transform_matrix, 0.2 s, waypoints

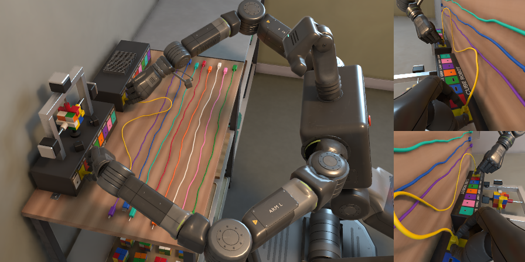R 741 -50 49, 76 -3 -64, 6 100 3, 3, tips 16 35 124, 16 61 126, 7 45 63, -10 43 56, -22 42 51. L 740 288 49, 76 2 -65, -4 100 -2, 4, tips 16 -34 124, 16 -60 125, 7 -45 63, -10 -43 56, -22 -42 51. Base. Camera 274 922 930, 16 -69 -70, -97 -23 0
right matrix: -0.641 0.062 0.765 0.741 0.061 0.998 -0.030 -0.050 -0.765 0.027 -0.643 0.049; gripper: 0.003; thumb: 0.016 0.035 0.124; index: 0.016 0.061 0.126; middle: 0.007 0.045 0.063; ring: -0.010 0.043 0.056; little: -0.022 0.042 0.051
left matrix: -0.651 -0.045 0.758 0.740 -0.046 0.999 0.020 0.288 -0.758 -0.021 -0.652 0.049; gripper: 0.004; thumb: 0.016 -0.034 0.124; index: 0.016 -0.060 0.125; middle: 0.007 -0.045 0.063; ring: -0.010 -0.043 0.056; little: -0.022 -0.042 0.051
base: 0.000 0.000 0.000

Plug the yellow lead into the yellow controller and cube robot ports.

right matrix: -0.622 0.227 0.749 0.728 0.161 0.974 -0.161 -0.052 -0.766 0.020 -0.643 0.067; gripper: 0.012; thumb: 0.016 0.028 0.124; index: 0.015 0.067 0.125; middle: 0.007 0.044 0.067; ring: -0.010 0.042 0.060; little: -0.022 0.041 0.055
left matrix: -0.634 -0.215 0.742 0.728 -0.154 0.976 0.151 0.288 -0.757 -0.018 -0.653 0.068; gripper: 0.013; thumb: 0.016 -0.027 0.124; index: 0.015 -0.067 0.125; middle: 0.007 -0.044 0.068; ring: -0.010 -0.042 0.059; little: -0.022 -0.040 0.054
